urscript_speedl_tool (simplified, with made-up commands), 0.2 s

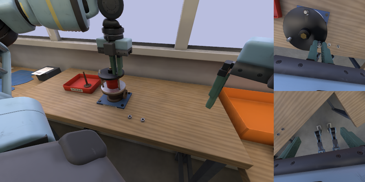R 196 150 128, 0 100 0, 70 0 -71, 110. L -77 190 397, -1 100 0, 95 1 -31, 12. Camera 356, 0 58 81, 100 0 0

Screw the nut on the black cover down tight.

right: speedl(in_tool([0.000, 0.000, 0.000, 0.00, 0.00, 0.00]), a=5)
right: rq_move(0)
left: speedl(in_tool([0.000, 0.000, 0.000, 0.00, 0.02, 2.22]), a=5)
left: rq_move(254)
